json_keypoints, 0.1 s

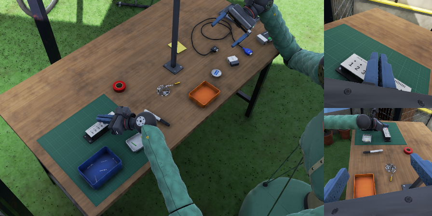R 474 -465 1055, 74 55 -39, 67 -68 31, 110. L 970 -176 843, 91 -28 -30, -30 -95 0, 3. Camera 711 570 1906, 1 -61 -80, -100 -3 1
{"right": {"points": [385.4, -531.4, 1101.8, 430.3, -421.5, 1034.6, 517.3, -509.3, 1074.8]}, "left": {"points": [860.2, -142.0, 879.1, 966.1, -187.1, 843.2, 973.0, -164.9, 843.2]}}

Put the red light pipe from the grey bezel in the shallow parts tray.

{"right": {"points": [385.4, -531.3, 1101.8, 430.4, -421.4, 1034.5, 517.3, -509.2, 1074.9]}, "left": {"points": [843.7, -130.3, 898.6, 945.8, -179.0, 856.7, 953.7, -156.9, 857.0]}}
